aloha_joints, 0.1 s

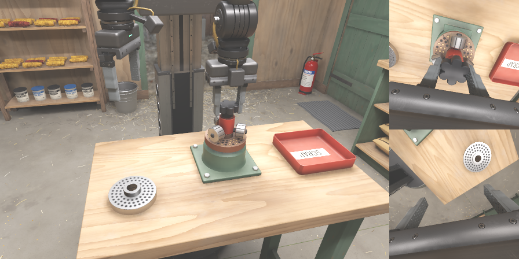R joints 110 35 -119 120 -67 5 108, 457 -248 241, 0 0 -100, 90 -43 0, 110. L joints 94 -4 -111 87 -70 5 -3, 487 -11 165, 0 0 -100, 6 100 0, 47. Torso joints 853. Base. Camera 1030 -253 462, -82 24 -52, 27 96 1
[1.632, -0.066, -1.930, 1.515, -1.215, 0.083, -0.049, 0.43, 1.918, 0.610, -2.079, 2.102, -1.166, 0.093, 1.886, 1.00, 0.853, 0.000, 0.000, 0.000]

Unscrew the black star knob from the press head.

[1.626, -0.060, -1.917, 1.519, -1.219, 0.071, 0.441, 0.34, 1.916, 0.611, -2.080, 2.103, -1.165, 0.091, 1.885, 1.00, 0.854, 0.000, 0.000, 0.000]
